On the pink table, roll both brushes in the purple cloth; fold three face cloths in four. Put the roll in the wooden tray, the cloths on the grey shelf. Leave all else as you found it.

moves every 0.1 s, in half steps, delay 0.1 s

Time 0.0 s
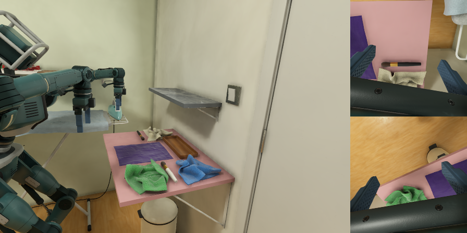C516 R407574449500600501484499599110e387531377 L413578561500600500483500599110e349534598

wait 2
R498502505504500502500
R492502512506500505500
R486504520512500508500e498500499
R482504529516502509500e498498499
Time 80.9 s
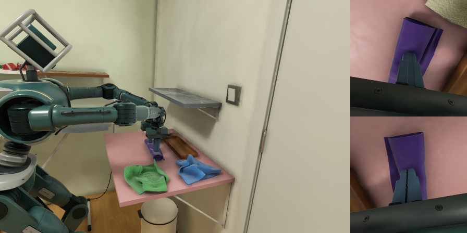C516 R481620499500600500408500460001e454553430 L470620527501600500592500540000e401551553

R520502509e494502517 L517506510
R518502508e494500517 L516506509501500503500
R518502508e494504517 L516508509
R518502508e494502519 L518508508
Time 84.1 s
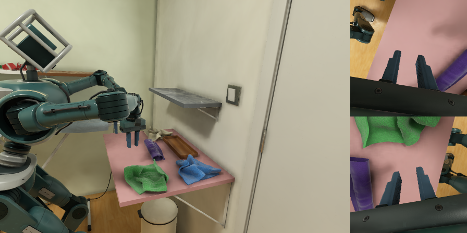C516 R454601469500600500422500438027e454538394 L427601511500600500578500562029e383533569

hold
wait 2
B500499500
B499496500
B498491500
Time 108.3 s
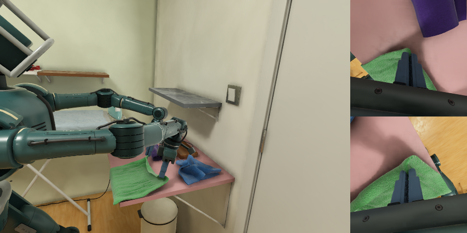C516 R491615430476597490505491401003e470553369 L471616475477597490594519470003e412552499

hold
hold
hold
hold
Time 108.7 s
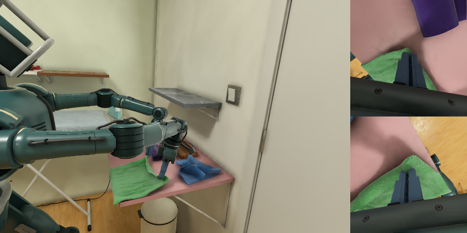C516 R491615430476597490505491401003e470553369 L471616475477597490594519470003e412552499

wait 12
R504496502 L504496502
R507494503 L509492504
R510488507 L515486507
R512486508e493486515 L516484507
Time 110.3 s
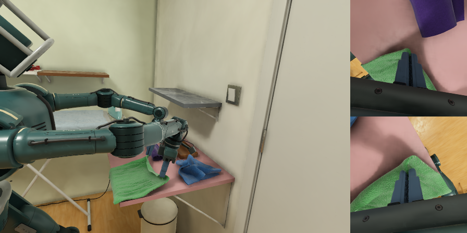C516 R492614430476597490505491401003e470552370 L473615476477597490594519470003e413552498

R515484507e493488515 L518482508
R514486504 L518482508
R511488505 L515484507
R509492504 L509490504
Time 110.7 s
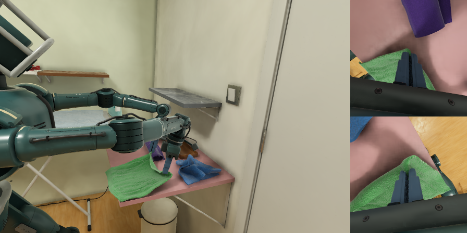C516 R494610432476597490505491401003e469551374 L477611478477597490594519470003e416551494

L504496502
L502498501
hold
hold
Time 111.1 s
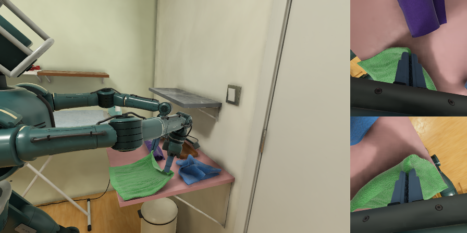C516 R495610432476597490505491401003e468551374 L478610478477597490594519470003e416551493

R501500498502500496500 L502498501502500496500
R498498499504500491500 L504496502503500493500
R498496499507500485500 L505490502507500485500
R498496499507500479500 L508488501509500480500
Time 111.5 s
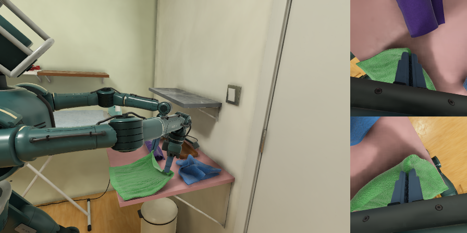C516 R495610432481598492505493400003e469549370 L478609478481598491594516471003e414549496

R496496498510500478500 L508486501509500480500
R496496498509500480500 L508488501509500480500
R498498499507500485500 L508490501507500484500
R498498499505500489500e501486483 L506494501504500486500
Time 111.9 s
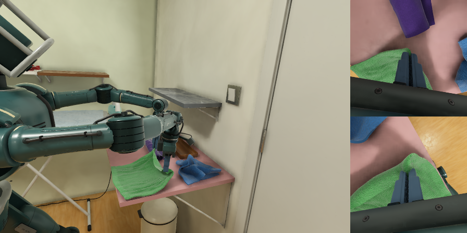C516 R494609432496600498505498400003e471546362 L480606479496600499596504472003e410546501

L503496499
hold
hold
hold
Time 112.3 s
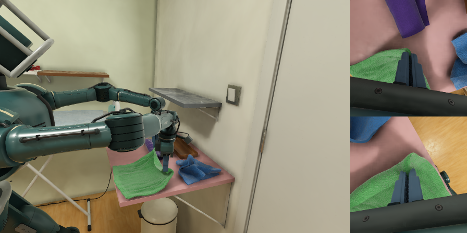C516 R494609431499600500505500400003e471545361 L480606479500600500596500472003e409545502

hold
R493498497501500498500 L491500496501500498500
R484494493502500496500 L478500490502500496500e486486516
R475490487502500496500 L465496484502502496500
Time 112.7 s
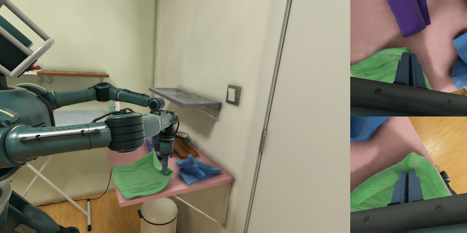C516 R493608431501600500505500400003e471544359 L478606477501600500596499472003e408544504

R468490483502500496500 L456496480502502496500
R464492482504500495500 L453498479502502495500
R462494483504498495500 L451500478
R461496480502498496500 L451502478502502496500
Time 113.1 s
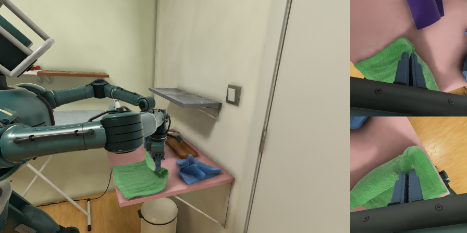C516 R485606427504600502506502400003e471542352 L468605473504600502595497470003e402542510

R461500480502498496500e498486475 L453502477502504495500e477488518
R461504480502496496500 L453506479502504495500e477488516
R459506479502496496500 L453510479502502496500e480494515
R459508479502498496500 L453514479502504496500e483498512
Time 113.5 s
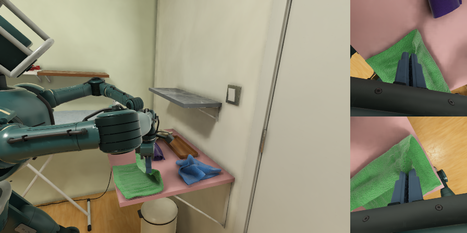C516 R476607422508600503508503400003e471539346 L458607468508600504595494468003e397540514

R459510479502498496500 L454514479502504496500
R459516479501496498500 L454520479501504498500
R458522481499496502500 L456526480499504502500
R460528482 L458532481498504504500
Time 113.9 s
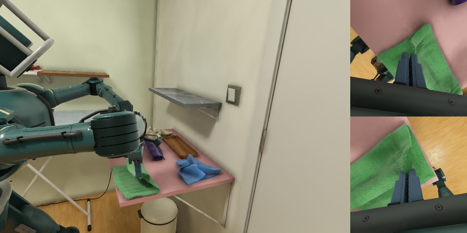C516 R467610418509600504511503401003e471540343 L448611464509599504594493465003e394541516

R464532482499498502500 L462536483498504504500
R466536483498498505500 L465540486498504504500
R471540487497498507500 L470540489498502505500
R477536492497498507500e503510503 L478536490497500507500
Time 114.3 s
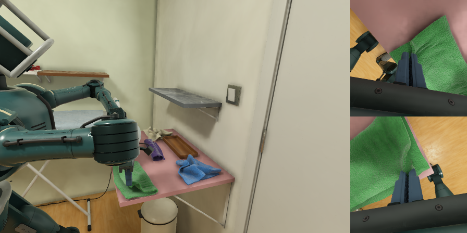C516 R460618414505600502512501401003e471544342 L440619460506600503593495463003e394545517

R486526496498496505500e502508505 L486528492498500505500
R493514497 L493514497
R498506499 L498504499
hold
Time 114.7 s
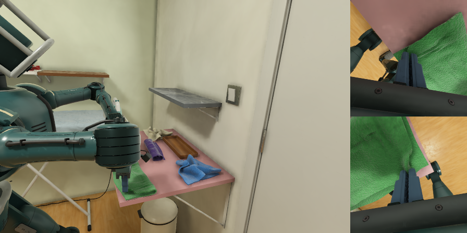C516 R458622414503600501513501401003e471545343 L438623459503600501593497464003e394547517

hold
R498508499500498504500 L498508499498502504500
R497516497499496506500 L496516498497502507500e507502494
R497512497498498504500 L498514499498500505500e503500499
hold
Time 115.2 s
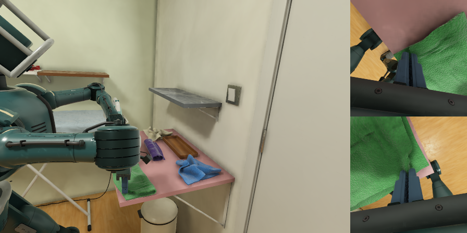C516 R458624413500600501515501401003e472547343 L438625459500600500593500463003e395547516

hold
R500502500
R500502500499500502511 L498502499500500500511
R500502496 L495502502
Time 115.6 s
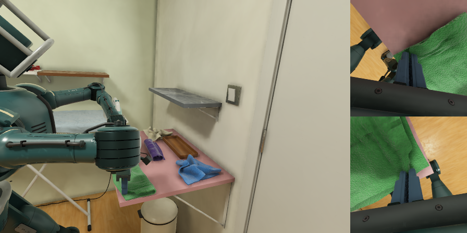C516 R458624413500600500515500401003e472547343 L438625459500600500593500464003e395547517

R501500492500500500513 L494502504500500500513
R501500492 L494500504
R502502495500500500507 L494500504500500500507
R501502492 L492502503
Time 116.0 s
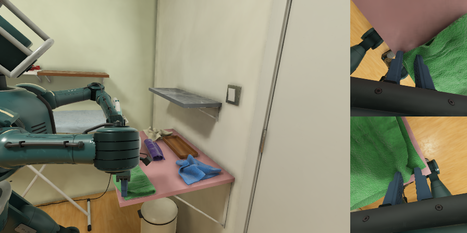C516 R458624412500600500514500401025e471547341 L436625460500600500593500464025e394547517

R501500492500500500506 L495502502500500500506
R501500492 L493500501
R502502495 L495500502
R502502496 L497502503
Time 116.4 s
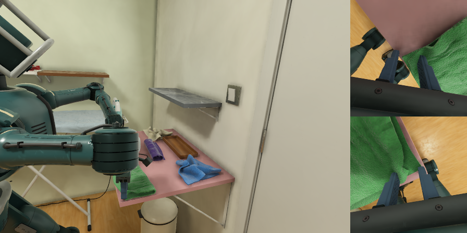C516 R458624410500600500514500401034e471547339 L435625460501600500593499464034e393547518

hold
hold
R501488498 L497488501
R501472498500498500500 L497472501
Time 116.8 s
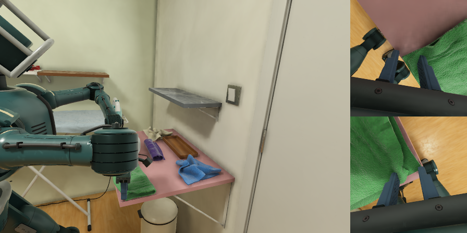C516 R458624410500600500514500401034e471546339 L434625460500600500593500464034e392547518

R500458500500494500500 L494458504500496500500
R501452503500490500500 L489452506502490501500
R498454510500484500500 L481450513500482500500
R495458520500480500500e497474521 L475452522500478500500
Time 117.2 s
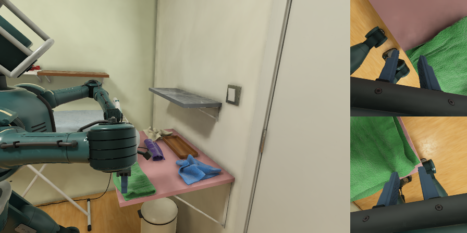C516 R459615410500600500520500402034e470542338 L433616461500600500595500468034e388542520

R492464532500476500500 L466456531500478500500
R492470538500478500500 L465464535500478500500
R491478535500482500500 L466472531499482502500
R494488528500488500500 L473482525499488502500
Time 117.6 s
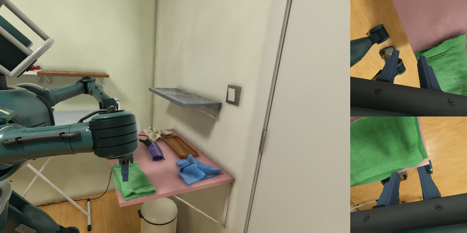C516 R457608417500600500536500407034e470538345 L426607468501600500599499485034e377540525

R495496515500494500500 L484492515502494501500
R498500504500498500500 Le496492500
R500500500
L501500498
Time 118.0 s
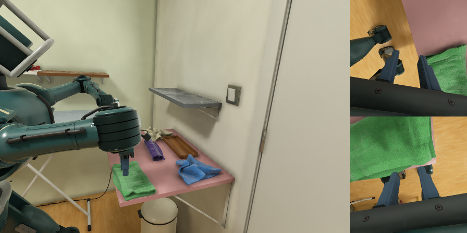C516 R456606419500600500540500408034e470538347 L423605471500600500599500489034e374538526

R501500503 L500500500500498500500
R504500506 L503500499498492499500
R507500510 L503502497498486499500
R508502517499500502500 L503502497499476497500
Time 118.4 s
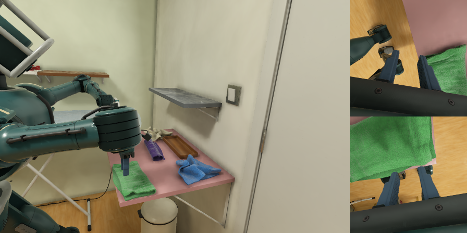C516 R457606420500600500540500408034e471538348 L423605470500600500600499493034e374539526

R512502523 L504504495500468496500
R513502525 L507504494500466496500
R513502525499500502503 L507506494499466497503
R510502526 L507506494498466495500
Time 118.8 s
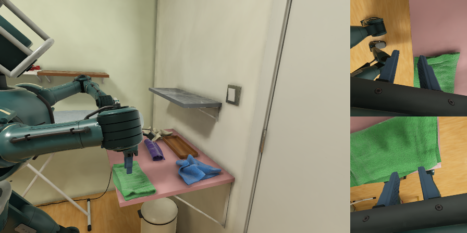C516 R459607425499600500540500408034e471540353 L424606469503600500599497516034e375539526

R510502526 L505506494498466495500e503494497
R508502526 L505506494499466497500
R508504526499500502500 L508504493500466496500
R508506526 L507506494500466496500
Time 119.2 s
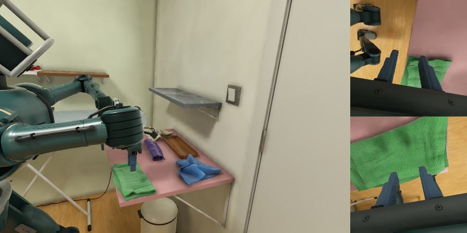C516 R461607431498600499540500408037e471541359 L426607468506600500591494541037e377538525

R506504525 L507506494500466496500
R505504524500500500500e496498524 L508506493497466497500
R504504526 L508508493497466497500
R504504526499500502500 L507508494500466496500
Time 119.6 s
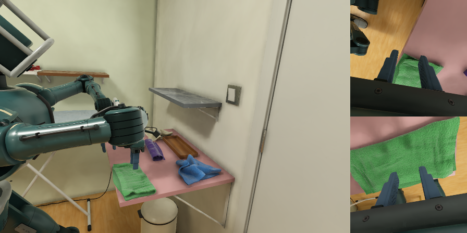C516 R462608436497600499540500408037e470541363 L427608467509600502579492560037e378538525

R502506525 L508508493500466496500
R502506525 L506506492498466495500e512498492
R499506526 L508506493498466495500e512494492
R499506526499500502500 L508508493499464497500
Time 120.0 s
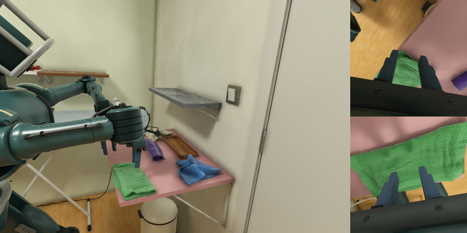C516 R463609442496600498540500408037e469543370 L429610465512599504558490581037e382538523

R497506525 L508508493499464497500
R498506523 L508508493498466495500
R496506524499500502500 L508508493496468494500
R495508526 L509510491494466493500
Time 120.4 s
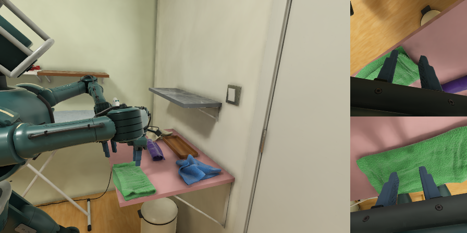C516 R462611447495600497540500408037e467545375 L430612463514599506535489593037e385539521

R495510526499500502500 L510510492494466495500
R495510526499500502500 L509510489495466496500
R495512526499500502500 L509510489496466494500
R495512526499500502500 L509510489494466493500e511502494
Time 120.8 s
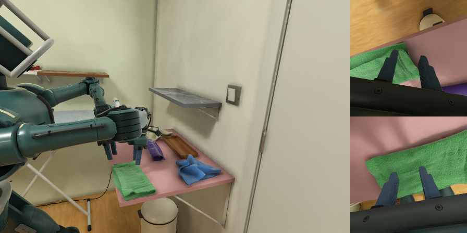C516 R461613453493600496540500408037e465547382 L432614461516599506510492599037e388541520

R492512527498500504500e487506529 L509510491494466493500e513502491
R490512526 L511510490495466496500
R492514527501500503500 L511512490495466496500
R492516527499500502500 L509512489496466494500
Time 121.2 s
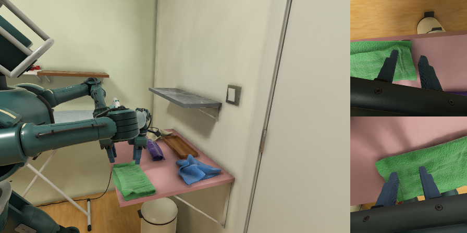C516 R459615459491599496540500408037e462550388 L435617459518598507484496599037e391542518

R490514526499500502500 L509512489496468494500
R490512522 L509510491495474496500
R493508515 L507506494497482497500
R496504509 L503504497499490497500
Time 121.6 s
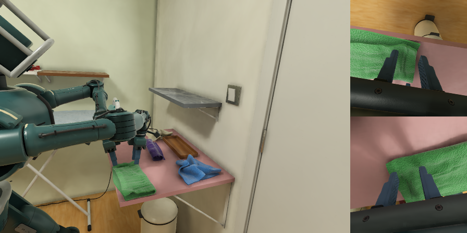C516 R457618464489599495540500408037e459552393 L437619457520598509463499593037e394544517

L501502498498496499500
R500500500499500502500
hold
hold
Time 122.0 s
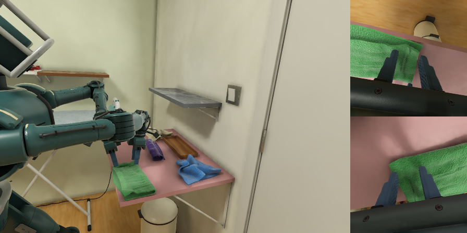C516 R457619465489599495540500408037e459553393 L437619457521597509460500592037e395545517

R499504502 L502504501
R501508503 L504508500
R501514503 L507514499
R499516502 L510518498
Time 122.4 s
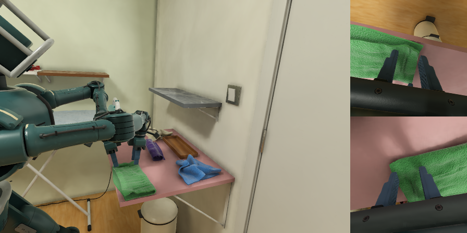C516 R457620465489599495540500408037e459554394 L438620457521597509460500592037e395546516

R499516502 L507518499
R499514502 L503514499
R500512500 L503512499e507500494
R500510500 L502510501
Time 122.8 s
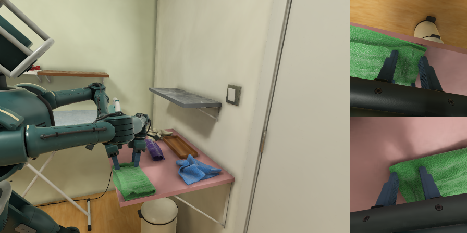C516 R457623465488599495540500408037e458555394 L439624456521597509460500592037e397547515

R500508500 L500508500
R500508500
L500504500
hold
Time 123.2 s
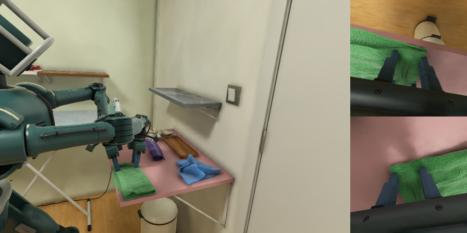C516 R457624465489599495540500408037e458556395 L439625456521597509460500592037e397547515

hold
hold
L500504500
L500506500
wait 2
R501504498500500500496 L501504498500500500496
R502504496500500500490 L502504496500500500490
R504504495 L502504496
